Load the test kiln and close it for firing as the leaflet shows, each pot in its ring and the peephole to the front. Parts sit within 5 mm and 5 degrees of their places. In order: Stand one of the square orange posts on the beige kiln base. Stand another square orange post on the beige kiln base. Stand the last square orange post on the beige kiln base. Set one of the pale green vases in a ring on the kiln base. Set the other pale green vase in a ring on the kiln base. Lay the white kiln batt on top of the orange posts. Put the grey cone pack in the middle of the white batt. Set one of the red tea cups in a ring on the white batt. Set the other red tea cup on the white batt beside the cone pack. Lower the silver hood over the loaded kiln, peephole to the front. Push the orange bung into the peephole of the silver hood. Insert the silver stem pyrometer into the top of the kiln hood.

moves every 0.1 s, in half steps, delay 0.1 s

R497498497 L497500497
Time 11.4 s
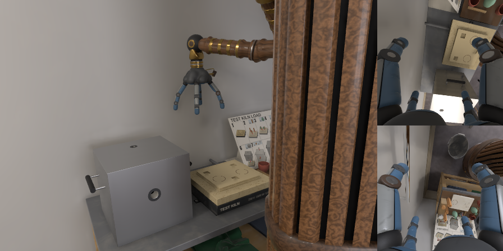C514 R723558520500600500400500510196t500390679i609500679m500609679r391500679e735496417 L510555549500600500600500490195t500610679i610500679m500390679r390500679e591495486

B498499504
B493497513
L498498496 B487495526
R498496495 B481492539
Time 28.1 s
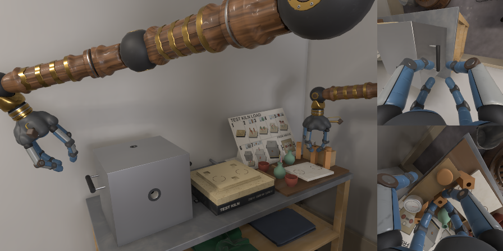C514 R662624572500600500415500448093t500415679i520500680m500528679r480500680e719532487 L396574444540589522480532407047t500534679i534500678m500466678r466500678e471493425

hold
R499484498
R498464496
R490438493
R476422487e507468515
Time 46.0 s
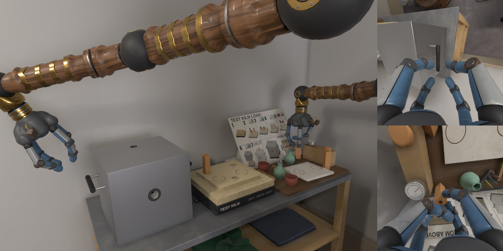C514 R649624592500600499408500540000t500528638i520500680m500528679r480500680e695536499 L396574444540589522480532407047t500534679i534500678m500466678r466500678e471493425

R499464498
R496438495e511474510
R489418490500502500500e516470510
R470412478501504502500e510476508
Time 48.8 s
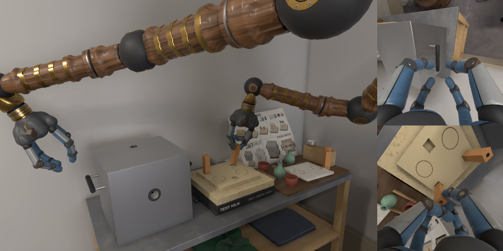C514 R552602533476597508456482588000t500529638i520500680m500528679r480500679e665557490 L395575444540589522480532407047t500534679i534500678m500466678r466500678e471493426

hold
hold
hold
R504498500
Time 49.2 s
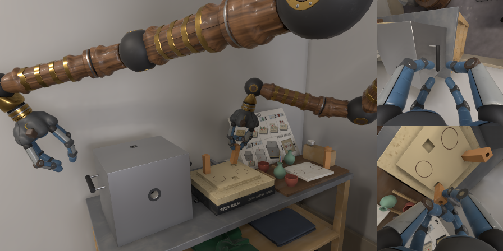C514 R552602533475597508456482588000t500528638i520500680m500528679r480500679e665557490 L395574444540589522480532407047t500534679i534500678m500466678r466500678e471493425

hold
hold
hold
R504500498503500501500
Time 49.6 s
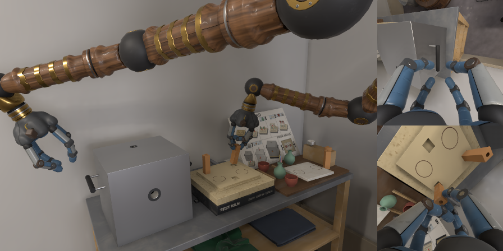C514 R552602533475597508456482588000t500529638i520500680m500528679r480500679e665557490 L395574444540589522480532407047t500534679i534500678m500466678r466500678e471493425

R506506499504502505500
R506508499505502506500
R506508499504500505500
R504506498502500504500
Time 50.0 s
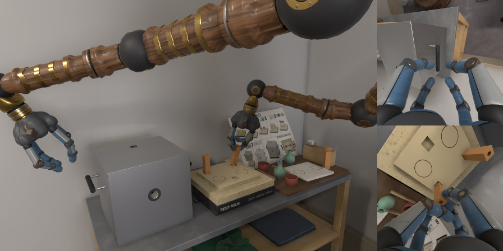C514 R553604533472595511457477587000t500528638i520500680m500528679r480500679e667559487 L395574444540589523480532407047t500534679i534500678m500466678r466500678e471493425

R507504497
R512500497
R514498496
R512498497499500498500
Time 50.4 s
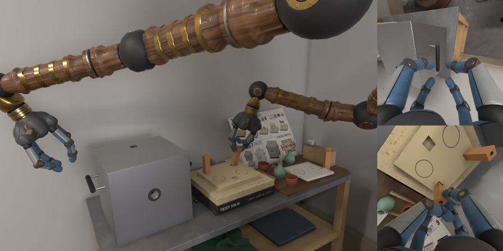C514 R554604533471595511458477588000t500529638i520500680m500528679r480500680e668560486 L395574444540589522480532407047t500534679i534500678m500466678r466500678e471493425

R504500498498500495500
R495500502498500490500
R491500504496500486500
R490500502496500486500
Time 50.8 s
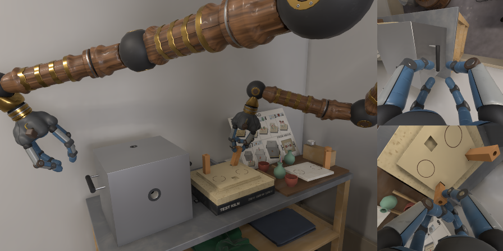C514 R554605533476597509456481588000t500529638i520500680m500528679r480500680e666559487 L395574444540589523480532407047t500534679i534500678m500466678r466500678e471493425

R490500502497500488500
R492500501498500490500
R493500503498500490500
R493500503498500490500
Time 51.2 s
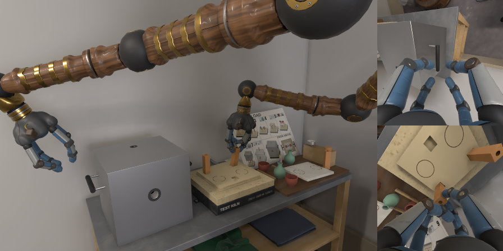C514 R551606534486599506455488588000t500529638i520500680m500528679r480500680e658553493 L395574444540589522480532407047t500534679i534500678m500466678r466500678e471493426

R490500502498500490500
R490500502498500490500
R490500502497500488500
R494500501498500490500
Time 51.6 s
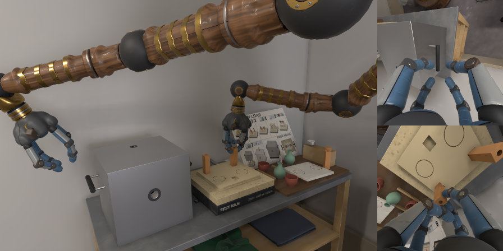C514 R549606534493600504454493589000t500529638i520500680m500528679r480500680e653550496 L395574444540589522480532407047t500534679i534500678m500466678r466500678e471492426

R498500501
R502502499
hold
hold
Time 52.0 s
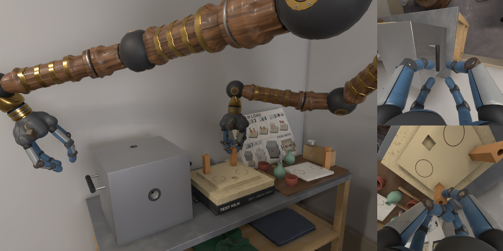C514 R548606535496600504454495589000t500528638i520500680m500528679r480500679e649548497 L395574444540589523480532407047t500534679i534500678m500466678r466500678e471492426

hold
R505490498500500504500
R509480496502500510500e521502502
R517480494506500519500
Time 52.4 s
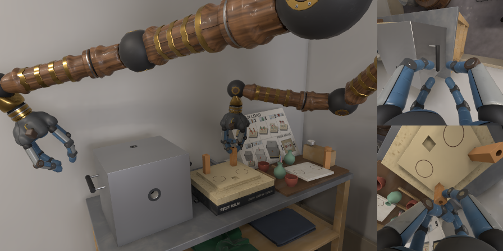C514 R548605535494600504454494589000t500529638i520500680m500528679r480500679e650549497 L395575444540589522481532407047t500534679i534500678m500466678r466500678e471493425

R524484494508500527500
R525488493507500530500
R523490492507500525500
R514494496505500515500
